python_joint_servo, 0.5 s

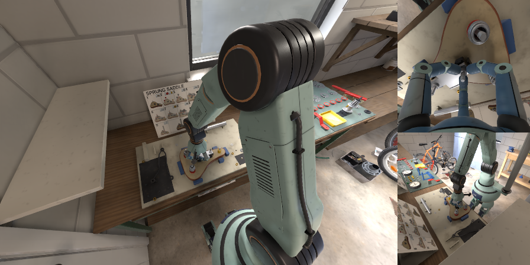R joints -9 21 125 -4 30 -17, 364 59 81, -4 -2 -100, 86 50 -5, 13, tips 0 -14 131, 13 7 133, -13 6 131. Torso joints 283. Base. Head -22 51. Camera 43 182 709, 59 -23 -77, -37 -93 0
arm.servo_j([-0.164, 0.363, 2.173, -0.075, 0.524, -0.302])
arm.gripper.move(0.013)
arm.move_thumb(0.000, -0.014, 0.131)
arm.move_index(0.013, 0.007, 0.133)
arm.move_middle(-0.013, 0.006, 0.131)
torso.move(0.283)
base.move(0.000, 0.000, 0.000)
head.move(-0.376, 0.886)

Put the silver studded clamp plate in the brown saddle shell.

arm.servo_j([-0.153, 0.374, 2.177, -0.045, 0.500, -0.303])
arm.gripper.move(0.000)
arm.move_thumb(0.000, -0.007, 0.127)
arm.move_index(0.000, -0.002, 0.121)
arm.move_middle(0.000, 0.003, 0.123)
head.move(-0.375, 0.886)
